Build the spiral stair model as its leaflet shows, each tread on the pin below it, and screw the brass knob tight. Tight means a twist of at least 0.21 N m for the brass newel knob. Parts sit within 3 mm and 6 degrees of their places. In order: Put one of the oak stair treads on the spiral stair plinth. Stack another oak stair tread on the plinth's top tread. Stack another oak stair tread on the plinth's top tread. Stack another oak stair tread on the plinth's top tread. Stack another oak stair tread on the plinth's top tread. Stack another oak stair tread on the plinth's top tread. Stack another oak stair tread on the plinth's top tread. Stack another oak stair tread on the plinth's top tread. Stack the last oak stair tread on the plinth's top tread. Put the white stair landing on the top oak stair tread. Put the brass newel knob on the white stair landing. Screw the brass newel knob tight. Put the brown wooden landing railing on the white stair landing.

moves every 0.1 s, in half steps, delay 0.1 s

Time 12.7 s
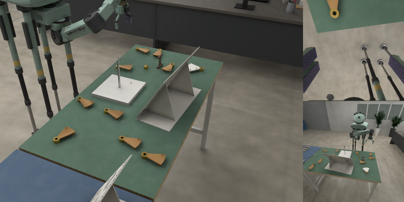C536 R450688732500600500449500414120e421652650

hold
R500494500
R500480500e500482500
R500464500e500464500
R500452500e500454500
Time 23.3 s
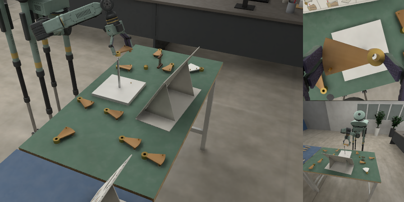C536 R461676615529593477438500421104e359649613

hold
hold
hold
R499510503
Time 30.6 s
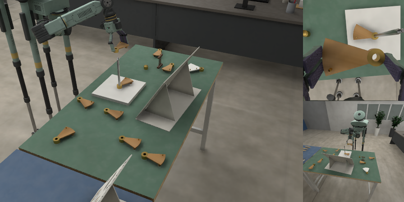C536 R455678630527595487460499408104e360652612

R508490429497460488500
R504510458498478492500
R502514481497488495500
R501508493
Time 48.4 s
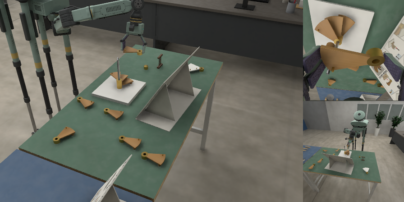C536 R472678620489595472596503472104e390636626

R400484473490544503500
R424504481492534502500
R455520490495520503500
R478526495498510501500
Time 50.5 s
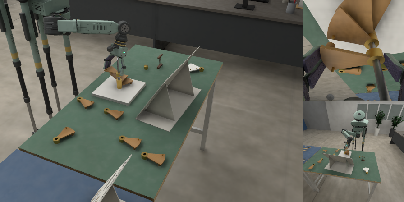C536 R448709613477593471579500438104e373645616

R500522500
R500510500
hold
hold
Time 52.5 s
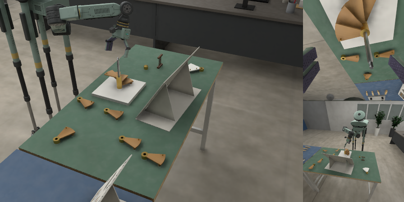C536 R453680618478593470579499438120e377633623

R499470503
hold
hold
hold
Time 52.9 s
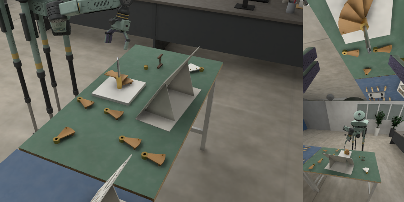C536 R452672619477593470579499438120e378629625

hold
hold
B506499496
B517497488
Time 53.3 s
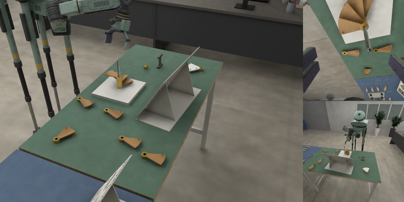C536 R452672619477593470579499438120e378629625

B529495478
B540493470
B549492463
B558490457
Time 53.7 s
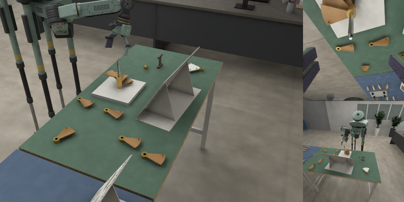C536 R455672600475593472574499433120e380629614

B563488453
B565487451
B565487451
B562488453
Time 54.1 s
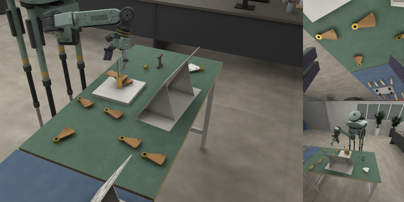C536 R456673562472593476564500423120e384629588

B558489457
B552491460
B543492467
B533494475
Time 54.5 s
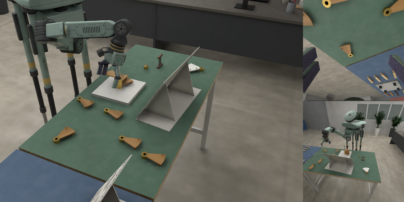C536 R452673527469593480554500416120e384630561

B523496483
B510499492
hold
hold
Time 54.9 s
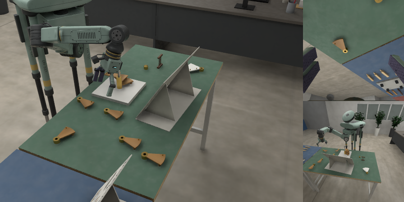C536 R449673516468593481550500413120e382630550

hold
hold
hold
R500498500
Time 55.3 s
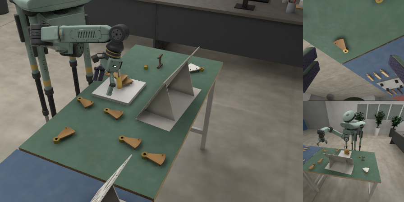C536 R449672517468593481550500414120e382629551

hold
hold
hold
R493508499498504496500
R483518498498508490500
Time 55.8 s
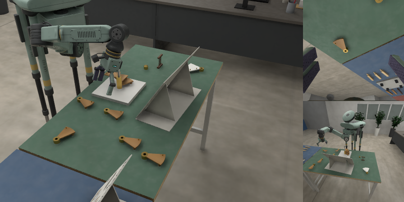C536 R449672517468593481550499413120e383629551

R466534493496514483500
R453548489496520478500
R434564486496528469500
R420578484497536462500
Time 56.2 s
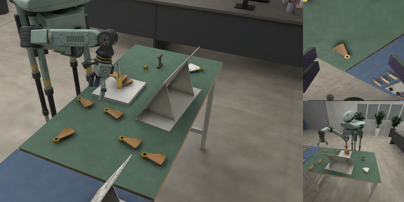C536 R441681515479596481538490408120e371632551

R413584483498540458500
R413586483501542457500e362582539
R410586483504544457500e368592550
R410586483505544459500e378596562
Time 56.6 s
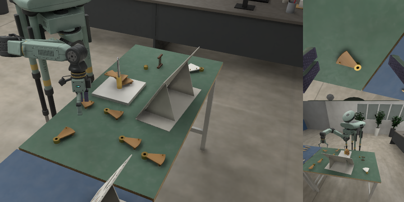C536 R423699511503598483505482402120e342646557

R412584484507542460500
R416580485510540463500
R429570486511534470500
R446558491510528477500
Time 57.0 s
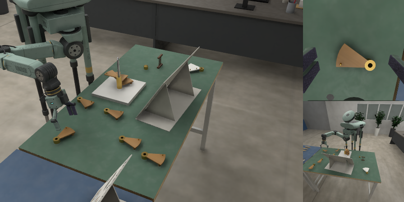C536 R405716508526595484471492405120e319666571

R463544493506518484500
R480528495502510491500
R491514498
hold
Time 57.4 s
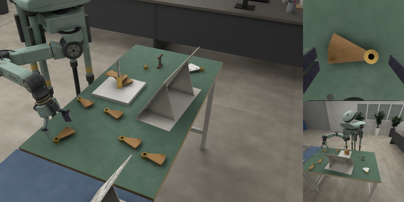C536 R398725507534592484459500409120e312677579

hold
R500514503
R500528503
R500534503
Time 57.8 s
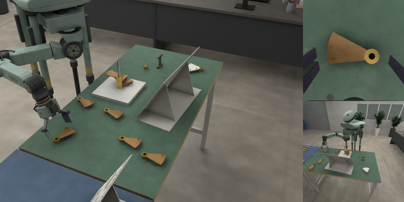C536 R398727507534593484459499409120e312677579

R500530500501500499473
R500518500
hold
hold
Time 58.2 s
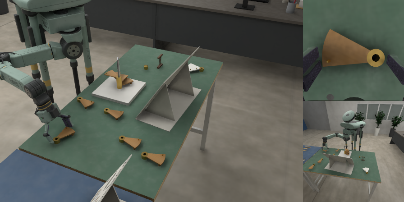C536 R398732507535592484459500409111e312680580

hold
hold
R500498500
R502486504500498503500
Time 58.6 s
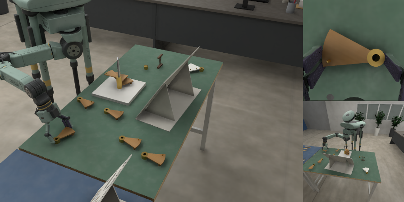C536 R398732507535592484459500409104e312680580

R505472510500492503500
R515456530499482507500
R526444551499470510500
R540440575499456513500e509464487
